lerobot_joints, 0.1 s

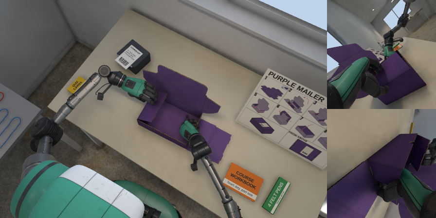R joints 47 48 -57 111 44 -47 -54, 543 -105 17, 72 -15 -68, -1 97 -23, 0, tips 15 32 125, 21 45 124, 5 45 121, -12 46 120, -28 87 110. L joints 47 40 -33 80 116 -73 -78, 531 121 99, 8 -54 -84, 2 84 -54, 48, tips 15 -16 124, 21 -79 125, 4 -78 125, -12 -78 122, -28 -80 109. Torso joints 240. Base. Camera 161 -154 1197, 31 17 -93, 45 -89 -1
{"right_j1.pos": 46.7, "right_j2.pos": 47.6, "right_j3.pos": -57.5, "right_j4.pos": 110.6, "right_j5.pos": 44.0, "right_j6.pos": -47.3, "right_j7.pos": -53.9, "right_grip.pos": 0, "right_thumb_x.pos": 14.7, "right_thumb_y.pos": 32.4, "right_thumb_z.pos": 124.6, "right_index_x.pos": 21.2, "right_index_y.pos": 44.8, "right_index_z.pos": 123.6, "right_middle_x.pos": 5.0, "right_middle_y.pos": 44.8, "right_middle_z.pos": 121.5, "right_ring_x.pos": -12.1, "right_ring_y.pos": 45.7, "right_ring_z.pos": 120.1, "right_little_x.pos": -27.9, "right_little_y.pos": 87.0, "right_little_z.pos": 109.9, "left_j1.pos": 47.1, "left_j2.pos": 39.7, "left_j3.pos": -33.5, "left_j4.pos": 80.2, "left_j5.pos": 116.4, "left_j6.pos": -73.2, "left_j7.pos": -78.1, "left_grip.pos": 50, "left_thumb_x.pos": 14.6, "left_thumb_y.pos": -15.8, "left_thumb_z.pos": 124.5, "left_index_x.pos": 21.4, "left_index_y.pos": -79.2, "left_index_z.pos": 124.9, "left_middle_x.pos": 3.7, "left_middle_y.pos": -77.8, "left_middle_z.pos": 125.1, "left_ring_x.pos": -12.4, "left_ring_y.pos": -78.1, "left_ring_z.pos": 121.9, "left_little_x.pos": -27.8, "left_little_y.pos": -80.1, "left_little_z.pos": 109.3, "t1.pos": 240.1, "forward.pos": 0.0, "left.pos": 0.0, "turn_left.pos": 0.0}

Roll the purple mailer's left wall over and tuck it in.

{"right_j1.pos": 46.1, "right_j2.pos": 47.2, "right_j3.pos": -58.2, "right_j4.pos": 109.3, "right_j5.pos": 43.3, "right_j6.pos": -46.5, "right_j7.pos": -54.4, "right_grip.pos": 0, "right_thumb_x.pos": 18.3, "right_thumb_y.pos": 63.4, "right_thumb_z.pos": 111.5, "right_index_x.pos": 18.7, "right_index_y.pos": 31.6, "right_index_z.pos": 117.3, "right_middle_x.pos": 4.2, "right_middle_y.pos": 44.3, "right_middle_z.pos": 121.3, "right_ring_x.pos": -11.5, "right_ring_y.pos": 44.9, "right_ring_z.pos": 119.4, "right_little_x.pos": -26.9, "right_little_y.pos": 87.8, "right_little_z.pos": 109.7, "left_j1.pos": 47.2, "left_j2.pos": 39.0, "left_j3.pos": -34.1, "left_j4.pos": 79.3, "left_j5.pos": 115.5, "left_j6.pos": -73.0, "left_j7.pos": -78.5, "left_grip.pos": 51, "left_thumb_x.pos": 14.7, "left_thumb_y.pos": -15.9, "left_thumb_z.pos": 124.5, "left_index_x.pos": 21.5, "left_index_y.pos": -82.0, "left_index_z.pos": 125.1, "left_middle_x.pos": 3.7, "left_middle_y.pos": -77.5, "left_middle_z.pos": 125.1, "left_ring_x.pos": -12.4, "left_ring_y.pos": -77.7, "left_ring_z.pos": 121.8, "left_little_x.pos": -27.9, "left_little_y.pos": -80.2, "left_little_z.pos": 109.3, "t1.pos": 239.4, "forward.pos": 0.0, "left.pos": -0.1, "turn_left.pos": 0.0}
